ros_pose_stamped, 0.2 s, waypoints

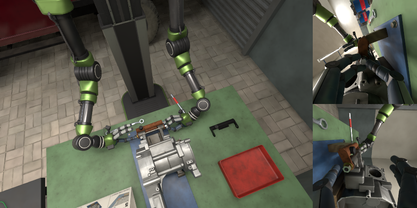R 464 -143 911, 0 100 -5, -13 5 99, 119, tips 0 -69 146, 12 67 147, -12 67 147. L 479 47 866, 0 -100 0, 45 0 -89, 3, tips 0 10 142, 12 -18 147, -12 -3 142. Base. Camera 717 -54 1682, -43 10 -90, 33 94 -5
right_pose: {position: {x: 0.4637, y: -0.1434, z: 0.9114}, orientation: {x: -0.050, y: 0.723, z: 0.688, w: 0.046}}
right_gripper: {position: 0.1189}
right_thumb: {thumb_x: 0.0000, thumb_y: -0.0689, thumb_z: 0.1464}
right_index: {index_x: 0.0115, index_y: 0.0673, index_z: 0.1469}
right_middle: {middle_x: -0.0115, middle_y: 0.0669, middle_z: 0.1472}
left_pose: {position: {x: 0.4787, y: 0.0474, z: 0.8657}, orientation: {x: 0.163, y: 0.689, z: -0.687, w: 0.163}}
left_gripper: {position: 0.0030}
left_thumb: {thumb_x: 0.0000, thumb_y: 0.0096, thumb_z: 0.1415}
left_index: {index_x: 0.0115, index_y: -0.0181, index_z: 0.1470}
left_middle: {middle_x: -0.0115, middle_y: -0.0030, middle_z: 0.1417}
base: {forward: 0.0000, left: 0.0000, turn_left: 0.000}

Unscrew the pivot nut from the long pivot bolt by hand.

right_pose: {position: {x: 0.4736, y: -0.1535, z: 0.8892}, orientation: {x: 0.014, y: 0.708, z: 0.706, w: -0.012}}
right_gripper: {position: 0.1012}
right_thumb: {thumb_x: 0.0000, thumb_y: -0.0589, thumb_z: 0.1454}
right_index: {index_x: 0.0115, index_y: 0.0563, index_z: 0.1459}
right_middle: {middle_x: -0.0115, middle_y: 0.0569, middle_z: 0.1462}
left_pose: {position: {x: 0.4755, y: 0.0463, z: 0.8641}, orientation: {x: 0.165, y: 0.690, z: -0.686, w: 0.162}}
left_gripper: {position: 0.0000}
left_thumb: {thumb_x: 0.0000, thumb_y: 0.0018, thumb_z: 0.1381}
left_index: {index_x: 0.0115, index_y: -0.0030, index_z: 0.1414}
left_middle: {middle_x: -0.0115, middle_y: -0.0034, middle_z: 0.1418}
base: {forward: 0.0001, left: 0.0001, turn_left: 0.000}
